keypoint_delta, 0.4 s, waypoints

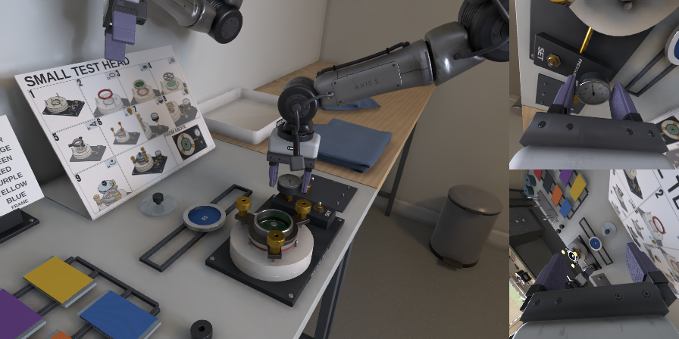R -253 149 731, 4 84 -54, -45 50 74, 94. L 95 382 649, 0 100 0, -97 0 24, 55. Base. Camera 464, 3 49 87, 100 -6 0

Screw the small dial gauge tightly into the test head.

R500500500 L501500502511499470484500526 B500500500
